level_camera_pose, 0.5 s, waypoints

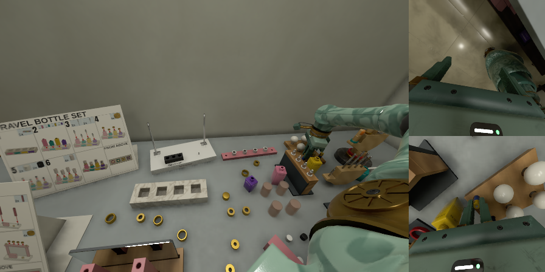R 483 496 490, 1 100 0, 31 0 95, 13. L -435 499 -160, 0 100 1, 82 -1 57, 110. Base. Head -35 38. Camera 547, 0 62 79, 100 0 0
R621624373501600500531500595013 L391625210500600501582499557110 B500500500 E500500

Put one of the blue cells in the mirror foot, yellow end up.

R619616373501600500531500595000
